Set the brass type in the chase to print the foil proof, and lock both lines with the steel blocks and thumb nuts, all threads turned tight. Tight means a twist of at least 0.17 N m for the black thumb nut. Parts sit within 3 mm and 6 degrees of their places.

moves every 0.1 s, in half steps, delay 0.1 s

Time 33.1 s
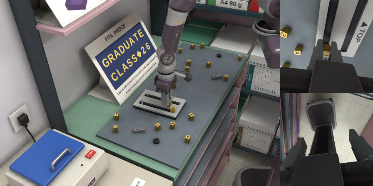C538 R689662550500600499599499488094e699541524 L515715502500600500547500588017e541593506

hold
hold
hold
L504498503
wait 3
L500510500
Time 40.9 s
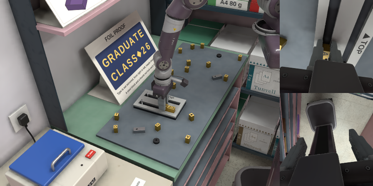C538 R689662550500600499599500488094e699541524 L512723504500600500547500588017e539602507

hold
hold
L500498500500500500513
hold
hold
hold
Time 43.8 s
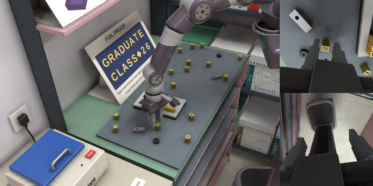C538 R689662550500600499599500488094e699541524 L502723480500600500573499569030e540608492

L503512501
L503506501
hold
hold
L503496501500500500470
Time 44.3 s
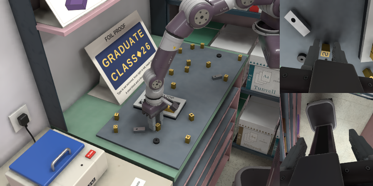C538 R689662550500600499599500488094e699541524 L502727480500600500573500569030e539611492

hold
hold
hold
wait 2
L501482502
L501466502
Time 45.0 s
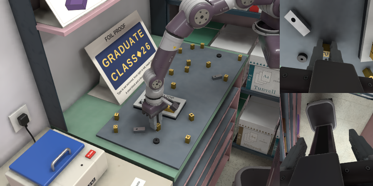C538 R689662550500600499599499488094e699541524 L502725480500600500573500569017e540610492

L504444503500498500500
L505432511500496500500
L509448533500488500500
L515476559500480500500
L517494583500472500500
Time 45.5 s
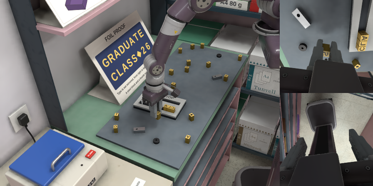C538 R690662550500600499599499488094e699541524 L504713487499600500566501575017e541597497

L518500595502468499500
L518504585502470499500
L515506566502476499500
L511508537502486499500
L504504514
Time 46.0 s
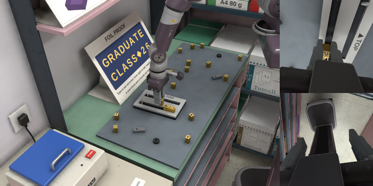C538 R689662550500600499599499488094e699541524 L508715506500600500546500589017e540596509

hold
hold
hold
L503498501
L503500501
L503512501
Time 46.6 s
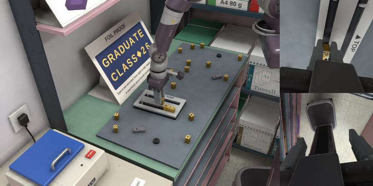C538 R689662550500600499599499488094e699541524 L508716506500600500546500589017e540596509

L503524501
L503526501
L503522501
L502516499
L504512500
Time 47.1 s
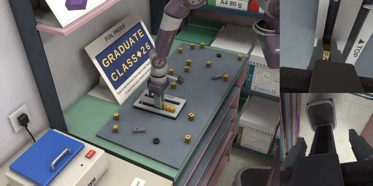C538 R689662550500600499599499488094e699541524 L508722506500600500546500589017e539602509

L504508500
L504504500
hold
hold
L503500501500500500513
hold
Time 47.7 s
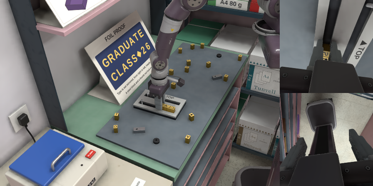C538 R689662550500600499599499488094e699541524 L508724506500600500546500589017e538603509

hold
hold
hold
hold
L502482499
L504468503
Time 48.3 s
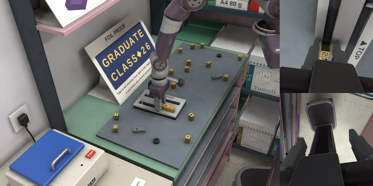C538 R689662550500600499599499488094e699541524 L508723506500600500546500589030e539602509

L506464517500494500500
L513468536500484500500
L521480568500470500500
L527492595500458500500
L531498609500452500500
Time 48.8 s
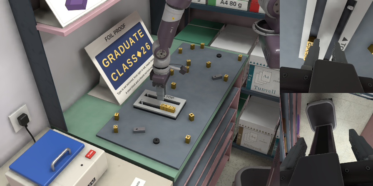C538 R689662550500600499599499488094e699541524 L511716517500600500531500595030e540596515

L533498613502448499500
L534498614502448499500
L534498614502448499500
L533498613502448499500
L533498613503450501500
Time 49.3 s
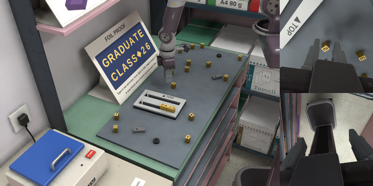C538 R689662550500600499599499488094e699541524 L521716550500600499478501597030e546594541

L534500614503450501500
L534500614504448498500
L532498615504448498500
L533498613502450499500
L533498613503450501500
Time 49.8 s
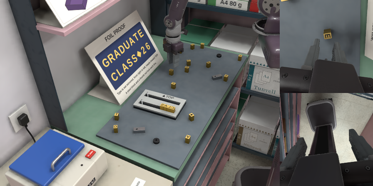C538 R689662550500600499599499488094e699541524 L529716578500600499439501579030e553596557

L535498612503448501500
L534498614502448499500
L533500613502448499500
L531504609503450501500
L529506599503456501500
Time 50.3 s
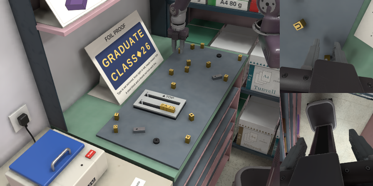C538 R690662550500600499599499488094e699541524 L538717611500600499407500537030e566606576

L522506569504468500500
L512504539504482500500
L505500515503492501500
hold
hold
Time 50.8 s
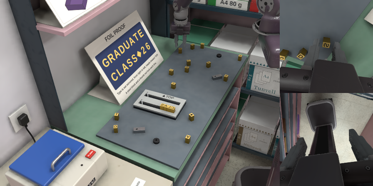C538 R689662550500600499599499488094e699541524 L541718622500600500402500521030e569612580

hold
hold
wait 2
L500498496
hold
L501496497
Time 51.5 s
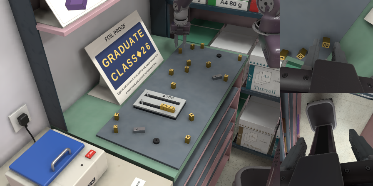C538 R689662550500600499599499488094e699541524 L541719621500600500402500521030e569612580

hold
hold
L501510497
L501524497
L499530498500498500500
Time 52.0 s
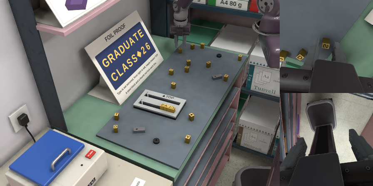C538 R690662550500600499599500488094e699541524 L541721621500600500402500521030e569615580

L501530497
L501522497
L503512496
L503504496
hold
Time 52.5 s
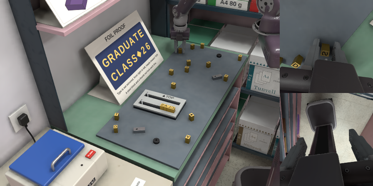C538 R689662550500600499599500488094e699541524 L541727621500600500402500521030e569620580

L502498499
L502498499500500500470
hold
hold
hold
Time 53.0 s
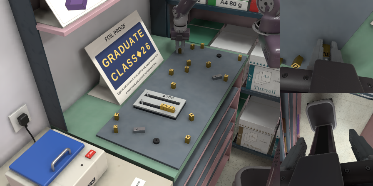C538 R689662550500600499599499488094e699541524 L541727621500600500402500521017e569621580

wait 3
L501482497
L501464497
L502442495500502500500
L498430487500506500500
L491448462500516500500
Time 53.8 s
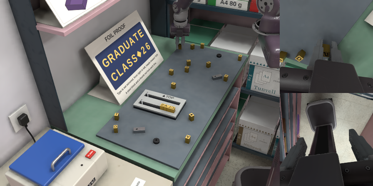C538 R689662550500600499599499488094e699541524 L541718621499600500402499522017e569614580

L482476433499528498500
L473490409499540498500
L468496394498548501500
L467498387498552501500
Re502500499 L466498386498554501500e456470448
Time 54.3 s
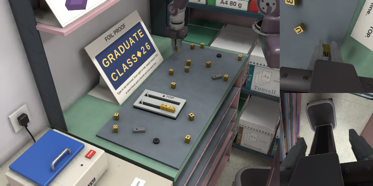C538 R689662550500600499599499488094e699541524 L533713597500600501418500557017e561598568

L466498386498552501500
L465498384498552501500
L467498383498552501500
L465498384498554501500
L466498386498554501500
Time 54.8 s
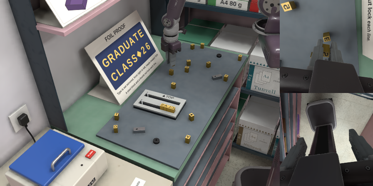C538 R689662550500600499599500488094e699541524 L523713566500600501455499590017e549593551

L466498386498552501500
L466498386496550502500
L466498386496552502500
L467498387498552501500
L466498386498552501500
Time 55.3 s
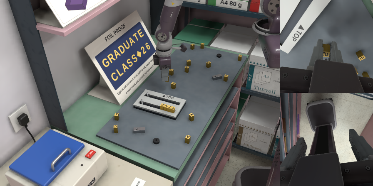C538 R689662550500600499599500488094e699541524 L513713536500600501503499600017e542592530

L464498386498552501500
L466500390497550499500
L474504406496542502500
L479508428496532502500
L488508459498520501500
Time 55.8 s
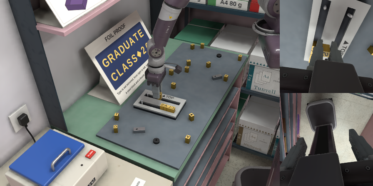C538 R689662550500600499599500488094e699541524 L505715510500600500543500590017e539596512

L495504485
L499500498
hold
hold
hold
hold
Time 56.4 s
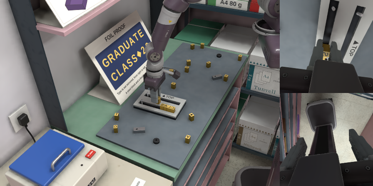C538 R689662550500600499599499488094e699541524 L504716508500600500546500589017e539597510

L503498501
hold
L504498503
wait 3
L502512499
L502524499500502500500
